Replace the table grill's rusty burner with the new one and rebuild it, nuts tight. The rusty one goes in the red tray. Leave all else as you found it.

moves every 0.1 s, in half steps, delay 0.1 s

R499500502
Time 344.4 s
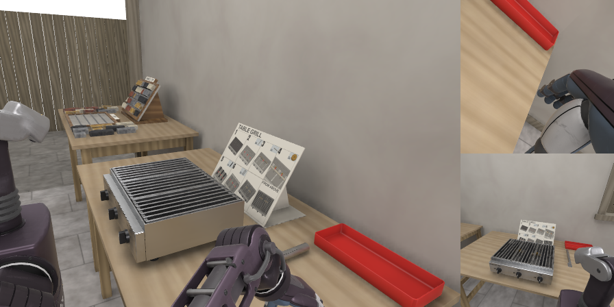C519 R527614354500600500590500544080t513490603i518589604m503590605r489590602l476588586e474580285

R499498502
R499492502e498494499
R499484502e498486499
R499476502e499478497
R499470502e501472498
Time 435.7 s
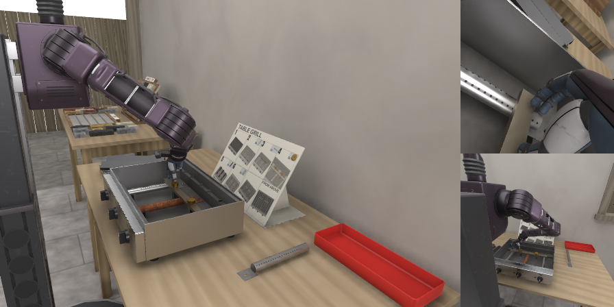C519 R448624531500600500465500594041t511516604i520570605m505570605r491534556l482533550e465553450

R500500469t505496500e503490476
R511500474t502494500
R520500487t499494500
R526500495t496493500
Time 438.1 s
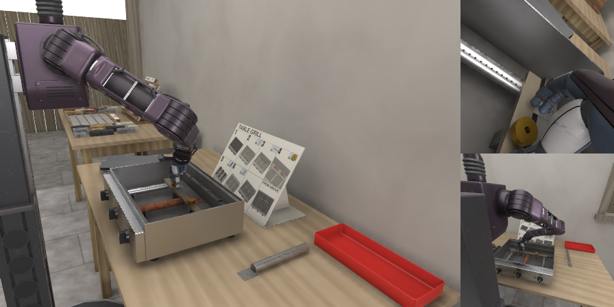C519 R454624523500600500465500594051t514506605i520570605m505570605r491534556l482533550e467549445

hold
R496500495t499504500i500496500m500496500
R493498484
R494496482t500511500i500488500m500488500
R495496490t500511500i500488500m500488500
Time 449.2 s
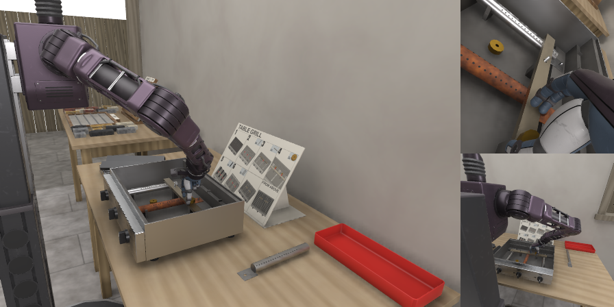C519 R470625492500600500465500594048t521509604i520570605m506570605r492534555l482533550e465540422

R514498530t491499500
R502498534t490503500
R487498532t491508500
R475498525t496511500
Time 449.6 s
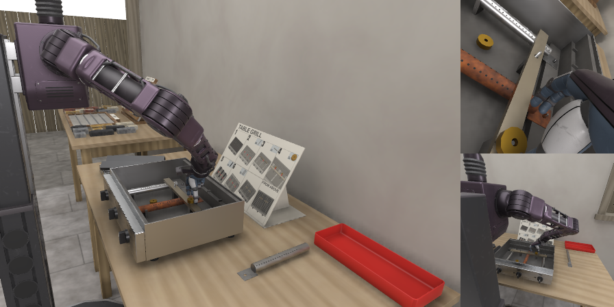C519 R472624496500600500465500594057t510500604i520570605m506570605r492534555l482533550e466541425

R468498511t501512500e506492506
R466498498t505511501e502490497
R470500484t509507501
R479502473t511502501
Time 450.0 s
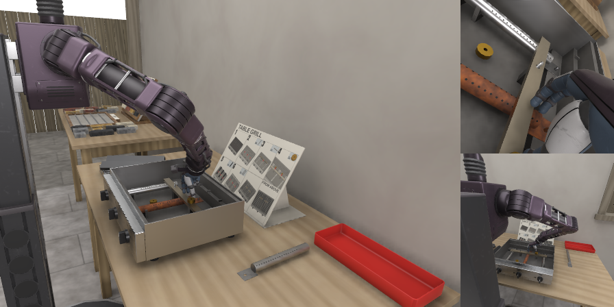C519 R467624498500600500465500594043t503514603i520570605m506570605r492534555l482533550e467539427

R492502467t512497501
R507502469t510491502
R521504478t506487502
R529502492t500485501
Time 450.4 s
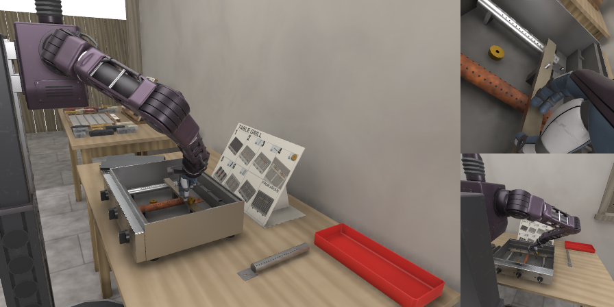C519 R467624493500600500465500594038t519519604i520570605m506570605r492534555l482533550e466539423

R529500506t496487500
R525500520t494490500
R513500529t493495500
R501498533t491501500
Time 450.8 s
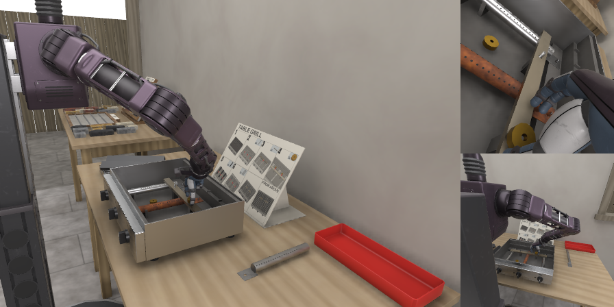C519 R472625493500600500465500594056t520501604i520570605m506570605r492534555l482533550e466540423

R487498529t492506500
R475498525t495510500
R467498512t500511500
R465498500t505512500
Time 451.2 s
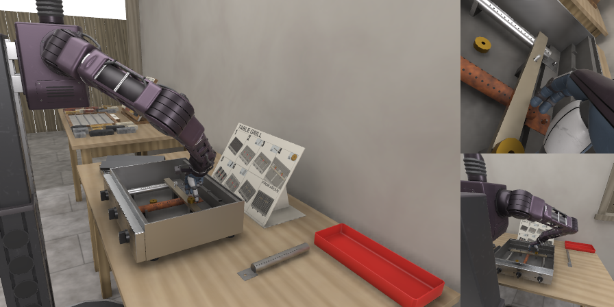C519 R470624498500600500465500594056t504501603i520570605m506570605r492534555l482533550e467540427

R470498484t511510501e500488486
R476500471t514506501
R491502466t515499502
R507504466t513492502
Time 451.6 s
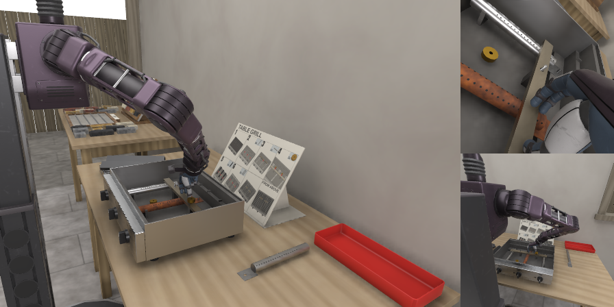C519 R466624496500600500464500593036t509521602i520570605m506570605r492534555l482533550e467538425

R521504478t507487502
R528502489t501486501
R527500498t497489500
R520498498t496493500
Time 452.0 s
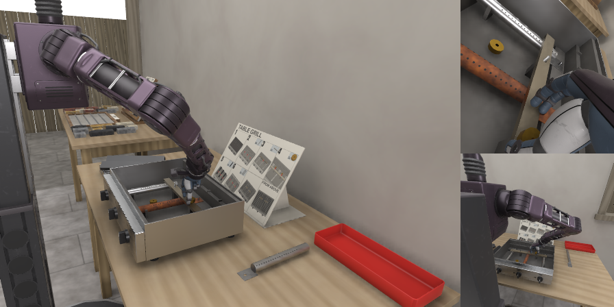C519 R470624491500600500465500594048t521509604i520570605m506570605r492534555l482533550e465539422

R508498498t494498500
Rt495502500
Rt496504500
R499500502
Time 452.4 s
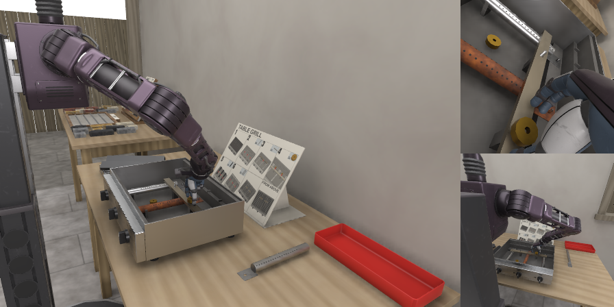C519 R472624491500600500465500594051t514506604i520570605m506570605r492534555l482533550e465539422

R499500502
R493500503
R487500506
R490498513
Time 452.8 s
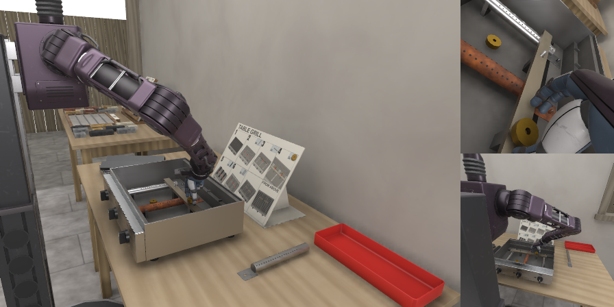C519 R472624491500600500465500594049t513508604i520570605m506570605r492534555l482533550e465539422

R500498519
R506498525
R503500530t501505500
R493498531t501507500
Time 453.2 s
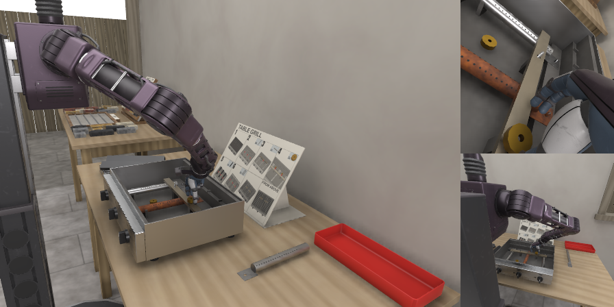C519 R472624494500600500465500594054t512503604i520570605m506570605r492534555l482533550e466540424

R480498525t502509500
R470498514t505509501
R467500501
R471500487t507501501
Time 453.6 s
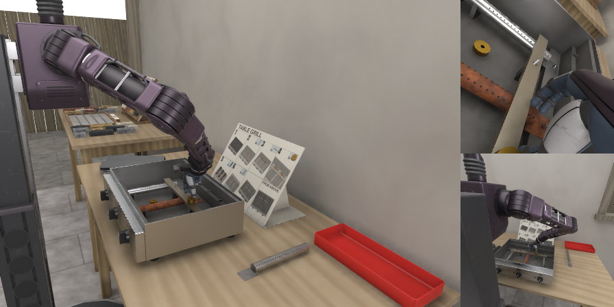C519 R469624499500600500465500594043t510514604i520570605m506570605r492534555l482533550e467540427

R480500476t504498500e497488482
R492500474t502496500
R506500475t500495500
R514500481t499495500
